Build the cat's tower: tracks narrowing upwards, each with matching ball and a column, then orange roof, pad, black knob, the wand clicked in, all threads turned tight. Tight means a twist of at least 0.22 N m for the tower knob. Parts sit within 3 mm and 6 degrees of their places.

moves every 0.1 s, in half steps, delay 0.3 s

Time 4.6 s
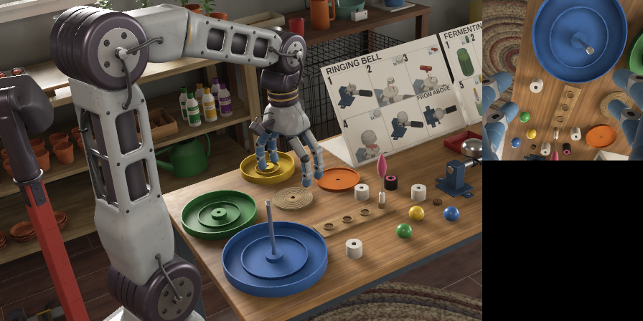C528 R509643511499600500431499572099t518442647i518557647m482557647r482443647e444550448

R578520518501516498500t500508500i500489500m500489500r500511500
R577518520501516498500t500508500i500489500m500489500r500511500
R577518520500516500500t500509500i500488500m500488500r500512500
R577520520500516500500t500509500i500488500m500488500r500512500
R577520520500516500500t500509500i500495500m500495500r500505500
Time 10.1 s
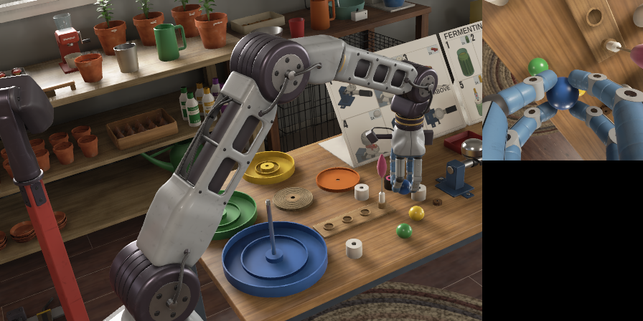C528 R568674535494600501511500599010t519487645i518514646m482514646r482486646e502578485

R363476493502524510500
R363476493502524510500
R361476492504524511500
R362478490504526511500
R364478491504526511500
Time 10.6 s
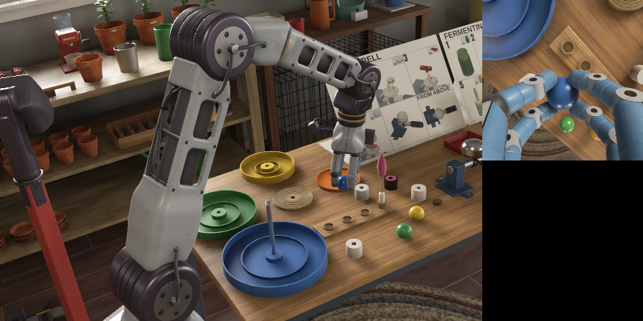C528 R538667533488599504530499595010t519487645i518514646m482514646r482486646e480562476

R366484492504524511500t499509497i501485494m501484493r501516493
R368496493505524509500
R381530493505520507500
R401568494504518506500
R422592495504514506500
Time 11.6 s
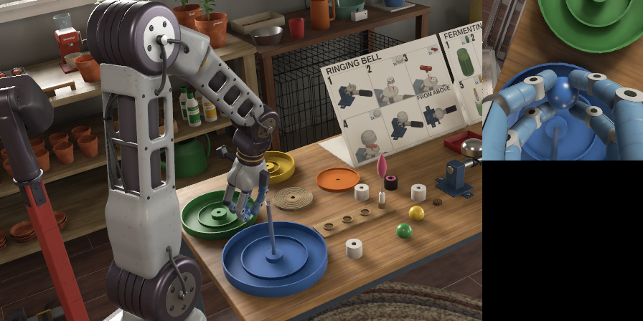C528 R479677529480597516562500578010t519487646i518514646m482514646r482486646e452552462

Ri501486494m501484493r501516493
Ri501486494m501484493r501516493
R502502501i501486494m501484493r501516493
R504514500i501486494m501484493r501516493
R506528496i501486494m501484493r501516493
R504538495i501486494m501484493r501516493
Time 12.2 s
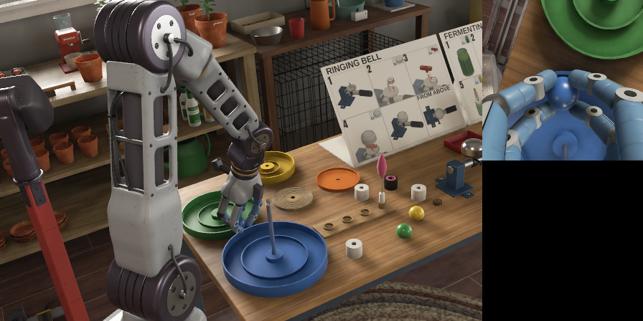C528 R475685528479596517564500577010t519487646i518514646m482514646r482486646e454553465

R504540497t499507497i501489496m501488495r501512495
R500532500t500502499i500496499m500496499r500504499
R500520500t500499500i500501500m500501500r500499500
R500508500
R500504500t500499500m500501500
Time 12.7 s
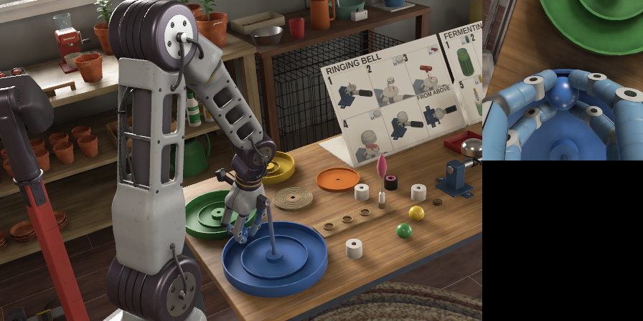C528 R476692528479596517564501577011t519487646i518514646m482514646r482486646e458555471

Ri500501500r500499500
Rt500497500i500503500m500503500r500497500
Rt499493500i500507500m500506500r500494500
Rt499492500i500508500m500507500r500493500
Rt499495500i500504500m500504500r500496500
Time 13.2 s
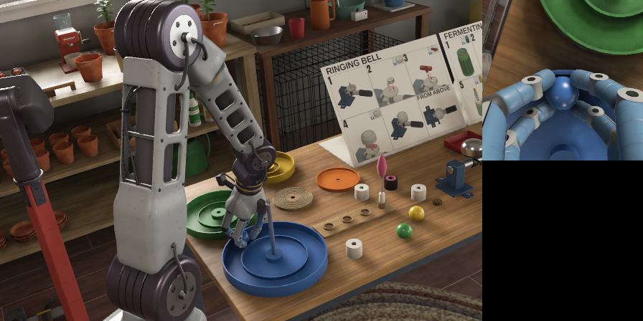C528 R476694528479596517564500577014t520485646i518516646m482516646r482484646e460555473

Rr500499500
R500496500t500498500i500502500m500502500r500498500
R502476501t500494500i500505500m500506500r500495500
R504448500501498498500t500491500i500509500m500509500r500491500
R515414496497494496500m500508500r500492500
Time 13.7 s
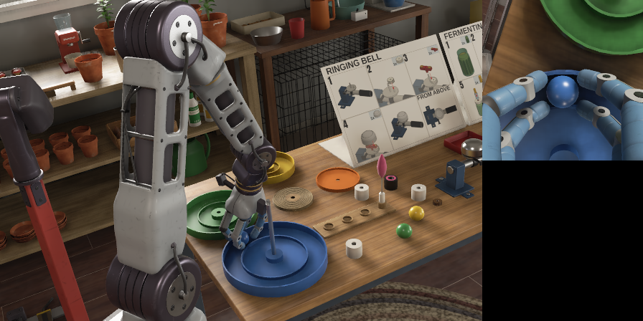C528 R476694528479596517564500577029t518478646i518523646m482522646r482477646e460555473

R528390494494492495500
R540378491493488492500
R550378489492486489500
R563392484489482486500
R578412482486476482500
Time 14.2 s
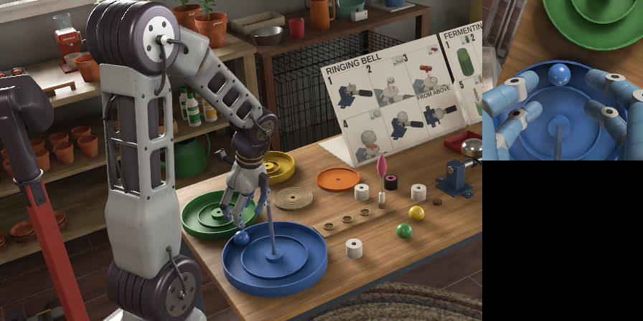C528 R480675527481597514561500579047t519468646i518531646m482532647r482468647e452552461

R596456478485470475500
R611500474485466472500
R611548474485466471500
R601578476489468472500
R587598478490472475500
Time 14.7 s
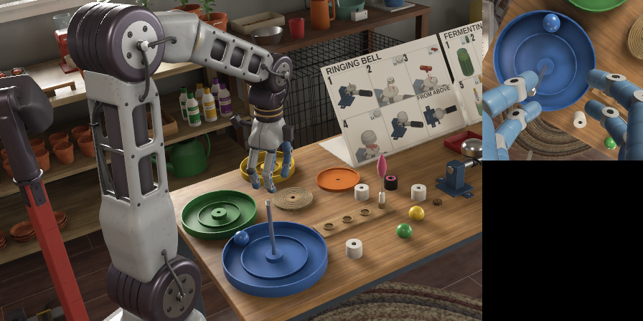C528 R499655522495600503544499590047t519468646i518532646m482532646r482468646e448551453

R581604480494474477500
R574602481495476478500
R567592482497478479500
R551572487497482483500
R533550492499488488500
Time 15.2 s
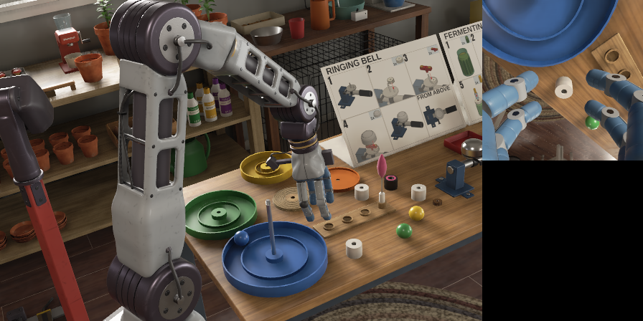C528 R523675516517599496520500598047t518468646i518532646m482532646r482468646e460554465

R517526497
hold
hold
R500500500500498500500
hold
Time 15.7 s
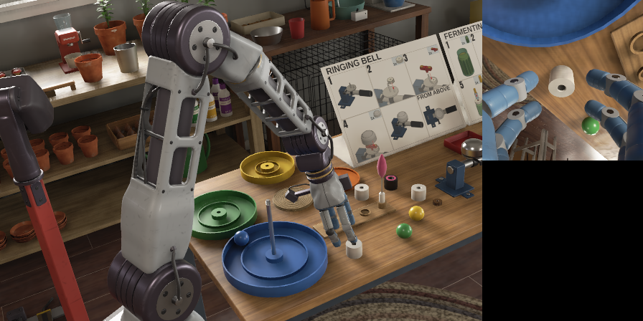C528 R533688514527596497509500600047t518468646i518532646m482532646r482468646e470558472

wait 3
R501500498
hold
R501500498
hold
hold
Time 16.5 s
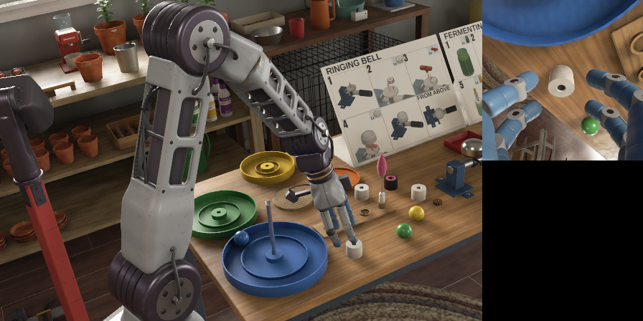C528 R534688514527596498508500600047t519468646i518532646m482532646r482468646e470558472

R500516500
R501532498
R501542498
R500540500t500501500i500499500m500498500r500502500
R499532502t500505500i500495500m500495500r500505500
R500520500t500508500i500492500m500492500r500508500
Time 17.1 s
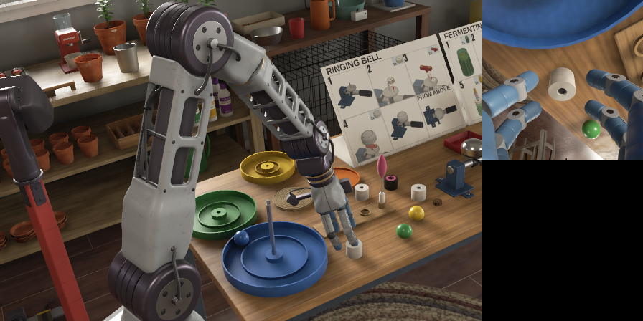C528 R534692514527596498508500600047t518468646i518532646m482532646r482468646e472559474

R500508500t500510500i500489500m500489500r500511500
Rt500511500i500489500m500488500r500512500
Rt500499500i500499500m500499500r500501500
R500502500t500500499i500497498m500494497r500506497
Rt500503498i500493497m500488495r500513495
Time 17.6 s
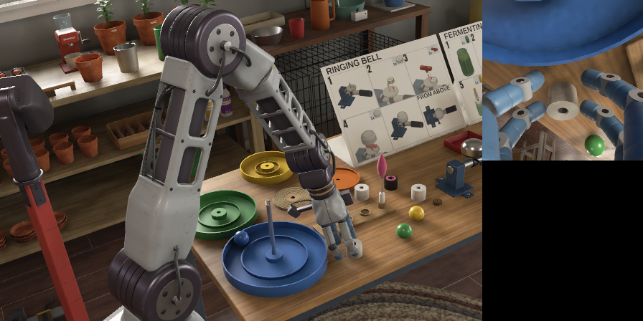C528 R534698514527596498508500600036t519474646i518526646m482527647r482473647e476561477

Rt500509497i500488495m500484494r500517494
Rr500516495
Ri500495498
hold
hold
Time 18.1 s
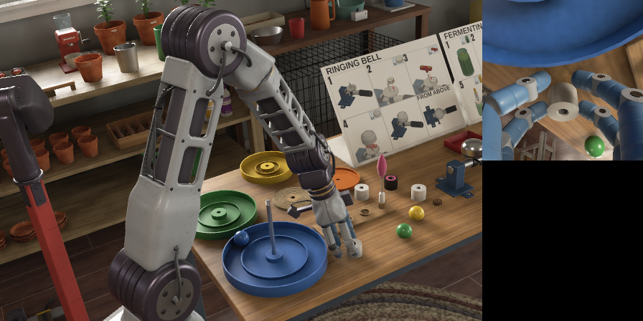C528 R534699514527596498508500600020t519481645i518517644m482523646r482476646e476561478

hold
R497472501500502500500
R491440500500504500500
R470404501501512498500
R452388503500520500500
R428380507500528500500
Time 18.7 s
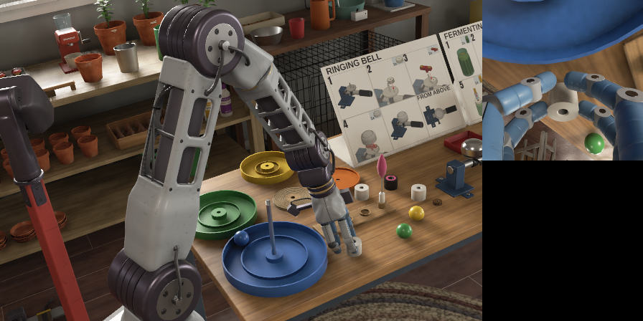C528 R533695514527596497509500600007t518487643i518510641m482523646r482477646e475561477

R414386507500534500500
R403390506498540499500
R401398507499542502500
R394420508499544502500
R392444507499544502500t500499500
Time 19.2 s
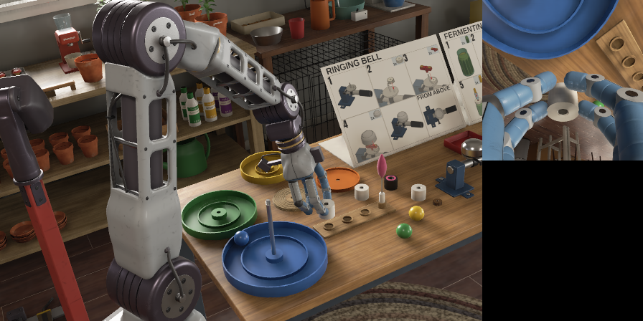C528 R520670515527596493527499596007t518487643i518510641m482523646r482477646e454552461

R411476505499536502500
R437500505499526502500
R468514502499514502500
R488514501
hold
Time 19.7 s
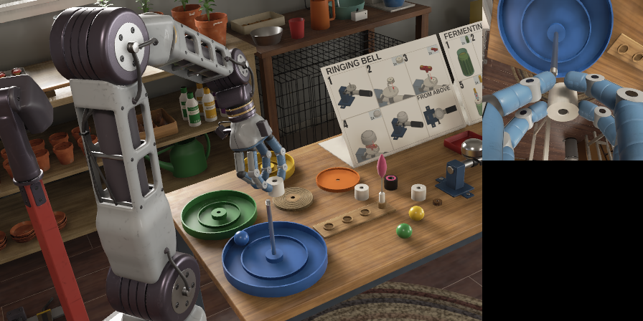C528 R493652516523596483561499580008t518486643i518510641m482523646r482477646e443550449

hold
R500500500
hold
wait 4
R497502501
R496504500
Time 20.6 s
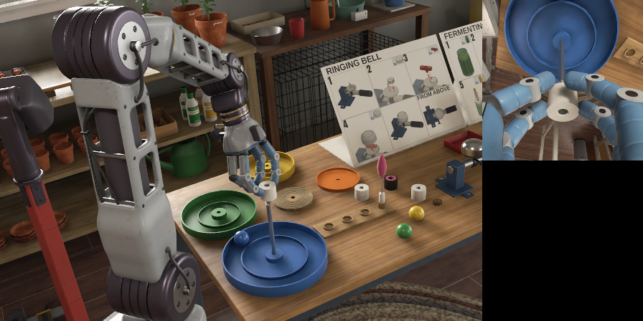C528 R490654516521596482564500577008t518486643i518510641m482523646r482477646e443551450

R496506500
R498506499
R500508500
R500508500
R500510500
R500510500
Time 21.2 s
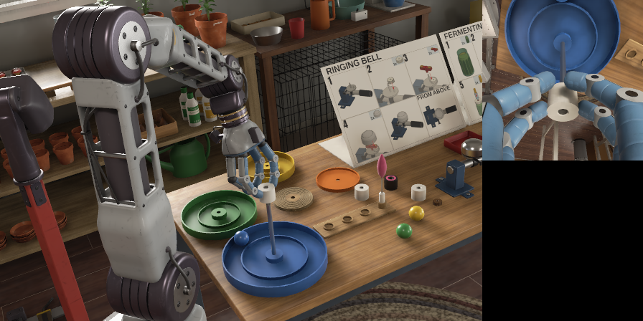C528 R489655516521596482564500577008t518486643i518510641m482523646r482477646e443551450

R500510500
R500508500
R500506500
hold
hold
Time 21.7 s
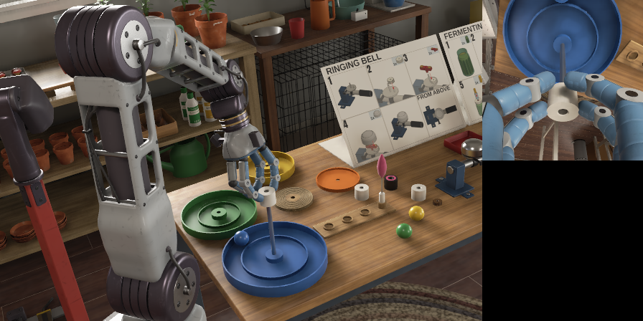C528 R489658516521596482564500577008t518486643i518510641m482523646r482477646e444551451

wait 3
R500524500
R500552500
R500576500
R500584500
R499590502
